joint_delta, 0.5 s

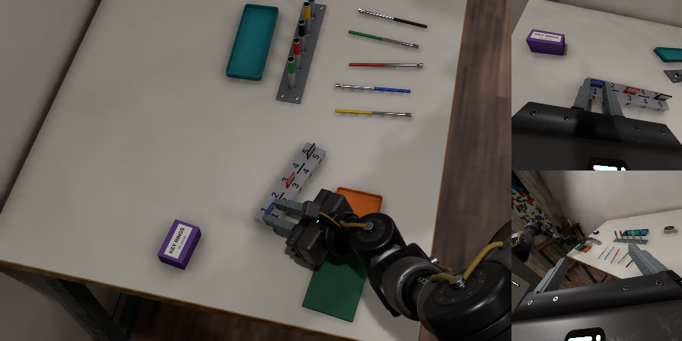R joints 62 42 -40 122 -44 13 -84, 475 -52 272, 8 99 -12, 98 -10 -18, 110. L joints 36 105 -92 121 32 -31 -89, 403 642 33, 84 30 -45, 34 -94 2, 23. Torso joints 626. Camera -45 922 1088, 44 -25 -86, -59 -80 -7

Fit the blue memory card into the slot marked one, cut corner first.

R500499500499500500500500 L500499502498494501505513
